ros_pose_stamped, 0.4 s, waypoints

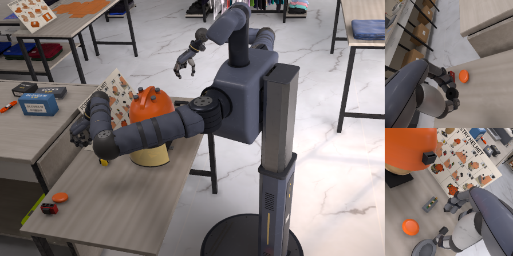R 513 -335 264, -2 2 -100, 77 63 0, 51, tips 15 14 124, 23 80 126, 6 79 125, -10 40 66, -22 39 59. L 596 333 264, 0 3 -100, -77 -64 -2, 17, tips 17 -28 124, 24 -61 125, 6 -61 125, -10 -43 56, -22 -42 51. Base. Camera -478 1104 1163, 46 -67 -58, -86 -51 -9
right_pose: {position: {x: 0.5132, y: -0.3346, z: 0.2638}, orientation: {x: -0.428, y: -0.903, z: -0.007, w: 0.015}}
right_gripper: {position: 0.0507}
right_thumb: {thumb_x: 0.0148, thumb_y: 0.0138, thumb_z: 0.1242}
right_index: {index_x: 0.0231, index_y: 0.0796, index_z: 0.1255}
right_middle: {middle_x: 0.0062, middle_y: 0.0794, middle_z: 0.1254}
right_ring: {ring_x: -0.0101, ring_y: 0.0403, ring_z: 0.0661}
right_little: {little_x: -0.0216, little_y: 0.0389, little_z: 0.0594}
left_pose: {position: {x: 0.5960, y: 0.3328, z: 0.2638}, orientation: {x: -0.904, y: 0.427, z: 0.004, w: 0.012}}
left_gripper: {position: 0.0174}
left_thumb: {thumb_x: 0.0167, thumb_y: -0.0284, thumb_z: 0.1245}
left_index: {index_x: 0.0237, index_y: -0.0609, index_z: 0.1253}
left_middle: {middle_x: 0.0060, middle_y: -0.0608, middle_z: 0.1249}
left_ring: {ring_x: -0.0099, ring_y: -0.0429, ring_z: 0.0558}
left_little: {little_x: -0.0218, little_y: -0.0418, little_z: 0.0507}
base: {forward: 0.0000, left: 0.0000, turn_left: 0.000}

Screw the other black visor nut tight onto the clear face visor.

right_pose: {position: {x: 0.5422, y: -0.2910, z: 0.2648}, orientation: {x: -0.474, y: -0.853, z: -0.113, w: 0.185}}
right_gripper: {position: 0.0510}
right_thumb: {thumb_x: 0.0143, thumb_y: 0.0135, thumb_z: 0.1243}
right_index: {index_x: 0.0231, index_y: 0.0794, index_z: 0.1255}
right_ring: {ring_x: -0.0102, ring_y: 0.0404, ring_z: 0.0662}
right_little: {little_x: -0.0214, little_y: 0.0389, little_z: 0.0594}
left_pose: {position: {x: 0.5598, y: 0.2362, z: 0.2487}, orientation: {x: -0.826, y: 0.563, z: -0.006, w: 0.023}}
left_gripper: {position: 0.0023}
left_thumb: {thumb_x: 0.0167, thumb_y: -0.0494, thumb_z: 0.1175}
left_index: {index_x: 0.0220, index_y: -0.0512, index_z: 0.1220}
left_middle: {middle_x: 0.0054, middle_y: -0.0505, middle_z: 0.1201}
left_ring: {ring_x: -0.0101, ring_y: -0.0431, ring_z: 0.0557}
left_little: {little_x: -0.0214, little_y: -0.0418, little_z: 0.0506}
